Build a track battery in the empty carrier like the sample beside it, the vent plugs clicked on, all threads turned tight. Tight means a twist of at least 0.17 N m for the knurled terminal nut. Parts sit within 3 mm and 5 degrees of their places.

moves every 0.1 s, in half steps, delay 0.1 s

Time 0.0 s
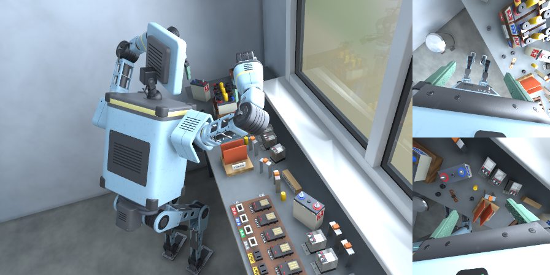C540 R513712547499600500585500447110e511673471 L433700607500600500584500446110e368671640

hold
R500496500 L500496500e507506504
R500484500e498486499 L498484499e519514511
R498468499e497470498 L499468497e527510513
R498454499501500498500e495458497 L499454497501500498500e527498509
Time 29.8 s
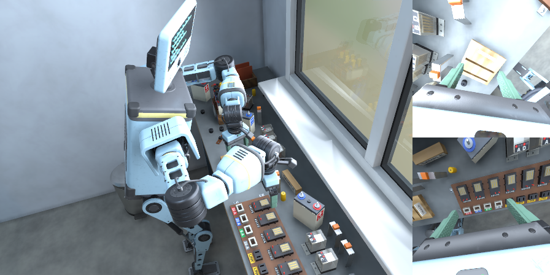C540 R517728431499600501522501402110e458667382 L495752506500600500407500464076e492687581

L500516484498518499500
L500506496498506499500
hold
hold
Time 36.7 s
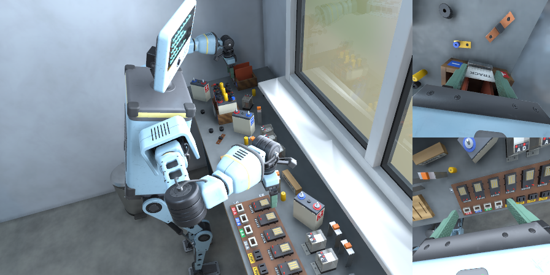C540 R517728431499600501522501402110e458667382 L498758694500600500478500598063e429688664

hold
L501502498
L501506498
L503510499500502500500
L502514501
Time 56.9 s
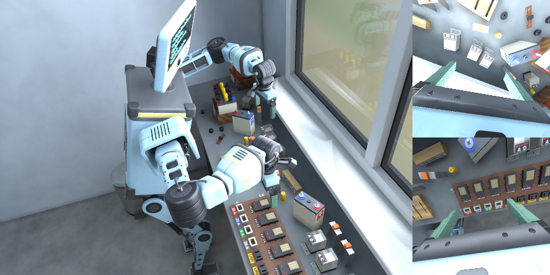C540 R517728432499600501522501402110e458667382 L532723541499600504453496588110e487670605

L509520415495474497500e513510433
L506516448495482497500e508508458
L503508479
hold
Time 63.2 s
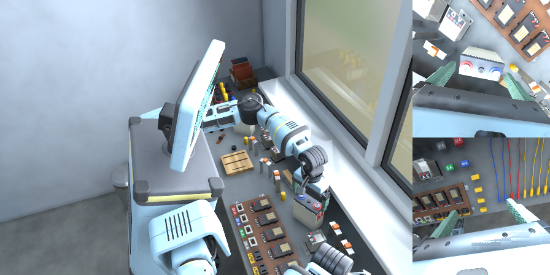C540 R539728336499600501522501402110e480667287 L554746431499600500437500577110e513682495

L500538500
L500528500
L500518500
hold
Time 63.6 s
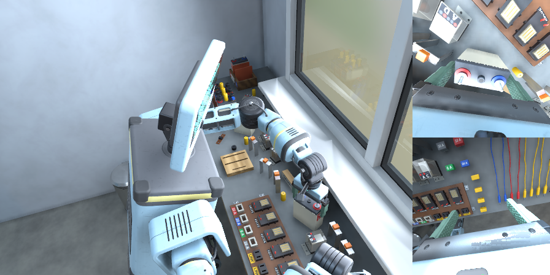C540 R539728336499600501522501402110e480667287 L554752430500600500437500577110e514685495

hold
L500500500500500500460
L500500500500500500460
L500500500500500500460
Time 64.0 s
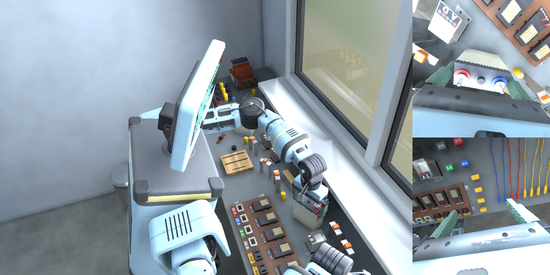C540 R539728336499600501522501402110e480667287 L554753430500600500437500577100e514685495

L500500500500500500490
L500500500500500500490
L500500500500500500490
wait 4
L500482500
L499460502
L501418510
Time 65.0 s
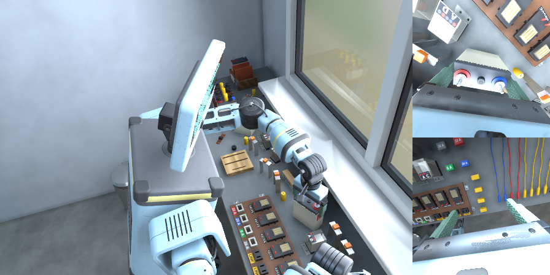C540 R540728336499600501522501402110e480667287 L554752431499600500437499577100e514684495

L499378522500502500500
L497364537500504500500
L496370555498510499500
L496386576498526499500
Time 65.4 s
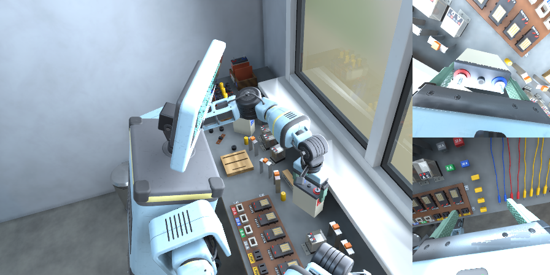C540 R539728336499600501522501403110e480667287 L554728437499600500438499579100e511671503

L496396592500542500500
L495408605500556500500
L496420613501562498500
L495432622501566498500
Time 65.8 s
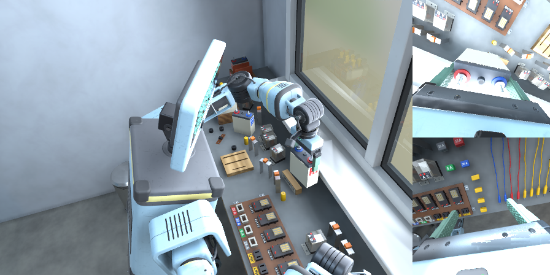C540 R540728336499600501522501402110e480667287 L553710454499600500463499593100e506665514

L493442625498566499500
L493454630500566500500e449490577
L492460631500566500500e445478568
L492466631500566500500e446488563
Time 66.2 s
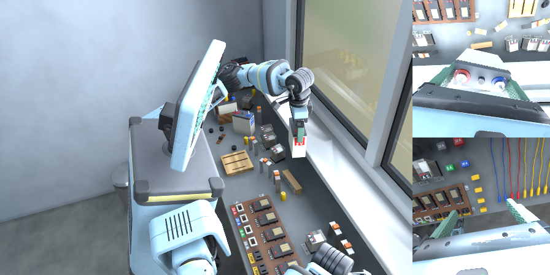C540 R540728336499600501522501402110e480667287 L552698485500600501518499598100e494662535

L494472632500566500500e444490558
L494482632500566500500e448496551
L493484634500566500500e454506545
L493492634500568500500e458514541
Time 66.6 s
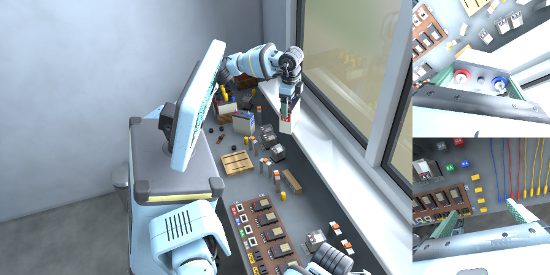C540 R540728336499600501522501402110e480667287 L551695514500600500563500578100e483662546

L494498632500566500500e468516532
L493512625500564500500e473520528
L495516614501560498500e475514523
L496516583501546498500
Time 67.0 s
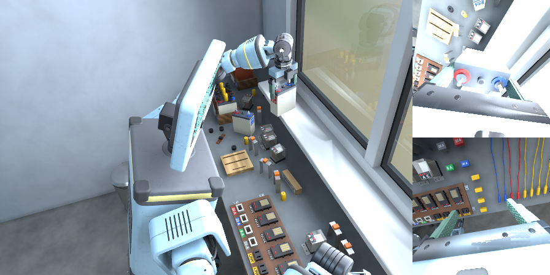C540 R540728336499600501522501402110e480667287 L550696539500600500590500544100e478665552

L497512549500530500500
L499504518500514500500
hold
hold
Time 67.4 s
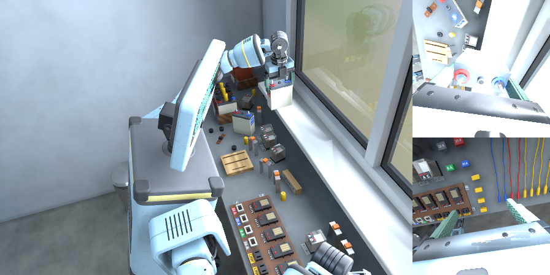C540 R540728336499600501522501402110e480667287 L550700552501600500598499521100e475667555

hold
hold
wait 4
L499492497 B500501500
B500503500
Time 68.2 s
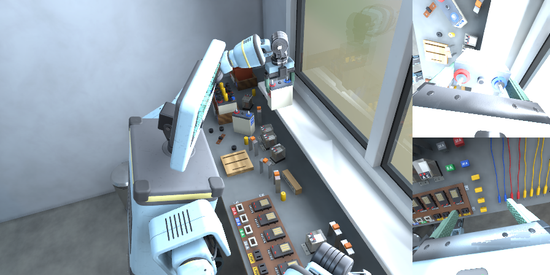C540 R540728336499600501522501402110e480667287 L550700552501600500598499521100e475667555

B500505500
B500507500
B500510500
B500513500
